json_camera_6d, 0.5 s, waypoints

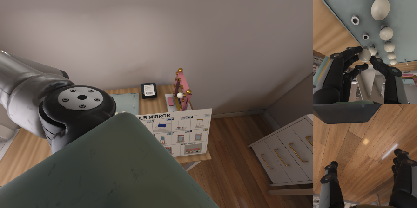R 264 923 700, 8 67 74, 73 -54 42, 126, tips 0 -79 143, 23 77 145, 0 78 144, -23 78 145. L -391 88 769, 40 73 56, 46 -69 56, 22, tips 0 20 144, 23 -15 147, 0 -20 147, -23 4 143. Base. Head 49 53. Camera 1526, 0 -60 -80
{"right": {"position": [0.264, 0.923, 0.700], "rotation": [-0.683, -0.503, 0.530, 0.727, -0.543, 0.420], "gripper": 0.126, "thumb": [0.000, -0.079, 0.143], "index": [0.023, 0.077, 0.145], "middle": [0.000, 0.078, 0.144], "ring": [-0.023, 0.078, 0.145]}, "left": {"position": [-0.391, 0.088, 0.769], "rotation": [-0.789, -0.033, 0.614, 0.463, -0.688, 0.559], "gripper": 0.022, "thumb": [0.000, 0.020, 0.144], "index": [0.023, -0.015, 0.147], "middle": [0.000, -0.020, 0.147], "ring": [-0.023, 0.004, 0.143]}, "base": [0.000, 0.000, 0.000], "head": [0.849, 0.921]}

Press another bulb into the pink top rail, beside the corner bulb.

{"right": {"position": [0.264, 0.923, 0.700], "rotation": [-0.683, -0.504, 0.529, 0.727, -0.543, 0.421], "gripper": 0.126, "thumb": [0.000, -0.080, 0.143], "index": [0.023, 0.077, 0.145], "middle": [0.000, 0.078, 0.144], "ring": [-0.023, 0.078, 0.145]}, "left": {"position": [-0.309, -0.017, 0.721], "rotation": [-0.340, -0.172, 0.925, 0.742, -0.653, 0.151], "gripper": 0.007, "thumb": [0.000, 0.006, 0.138], "index": [0.023, -0.004, 0.143], "middle": [0.000, -0.010, 0.143], "ring": [-0.023, 0.004, 0.142]}, "base": [0.000, 0.000, 0.000], "head": [0.847, 0.921]}
